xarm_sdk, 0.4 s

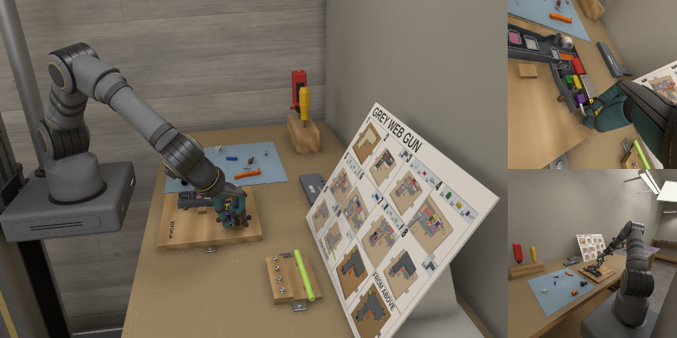R 452 -265 35, -5 0 -100, 85 53 -4, 0, tips 13 32 105, 14 47 106, 5 37 59. Base. Camera 450 -1081 535, 7 90 -42, 99 -10 -6
arm.set_servo_cartesian([452.2, -265.0, 35.4, -177.7, -1.5, 122.0])
arm.set_gripper_position(0)
arm.move_thumb(13.2, 31.7, 104.7)
arm.move_index(13.8, 47.3, 105.9)
arm.move_middle(5.3, 36.6, 59.3)
base.move(0.0, 0.0, 0.0)

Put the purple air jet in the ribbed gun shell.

arm.set_gripper_position(29)
arm.move_thumb(13.0, 27.6, 104.8)
arm.move_index(13.9, 50.9, 105.9)
arm.move_middle(5.3, 36.5, 59.6)
base.move(0.0, -0.2, 0.0)
